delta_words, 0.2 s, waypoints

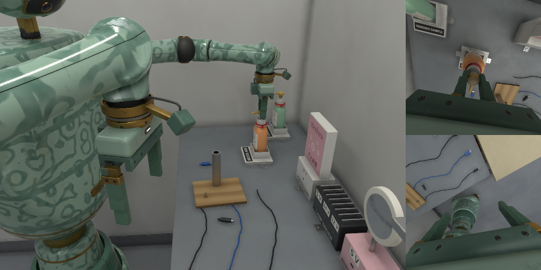R -106 292 388, 0 100 0, -25 0 -97, 110. L 202 450 1039, -1 100 1, 3 1 -100, 24. Base. Camera 637, -1 46 89, 100 3 0

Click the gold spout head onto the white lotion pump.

R down 1 away 1 tipaway 0 L right 1 up 1 away 1 ccw 1 close 9 B500500500
